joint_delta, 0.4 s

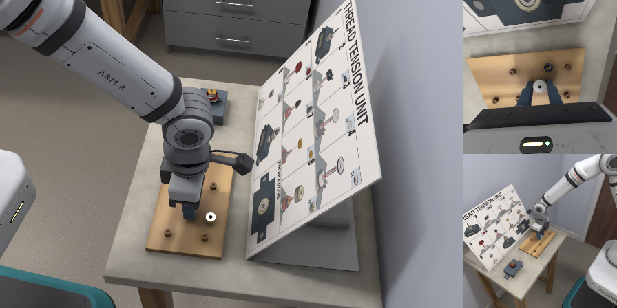R joints -21 25 115 0 39 15, 499 166 26, 0 1 -100, 10 -100 0, 28. Torso joints 453. Camera 630 -259 718, -10 62 -78, 98 21 5

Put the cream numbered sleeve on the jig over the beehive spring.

R496476491500532504472
